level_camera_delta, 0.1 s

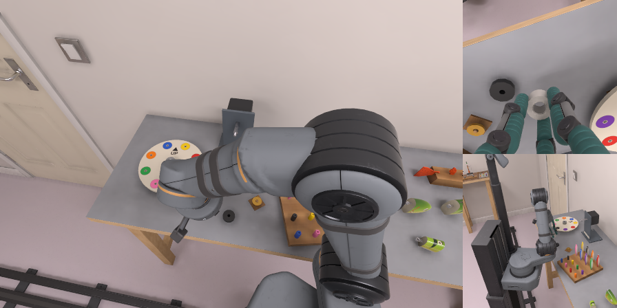R -61 596 273, 5 95 30, -96 13 -24, 27. Base. Camera 668, 0 79 61, 100 0 0

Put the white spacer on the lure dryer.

R512482522524490490473 B500500500
